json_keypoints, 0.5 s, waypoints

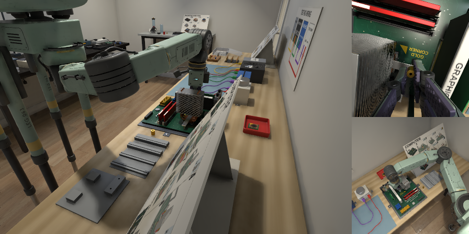R 638 187 60, 0 -5 -100, -24 97 -5, 11. Base. Camera 824 -479 410, -32 80 -51, 93 37 1
{"arm": {"points": [638.1, 192.3, 180.1, 641.2, 171.7, 60.9, 633.9, 201.4, 59.6]}, "base": [0.0, 0.0, 0.000]}

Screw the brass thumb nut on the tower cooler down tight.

{"arm": {"points": [636.9, 193.0, 180.1, 626.3, 177.7, 60.7, 647.0, 196.2, 59.7]}}
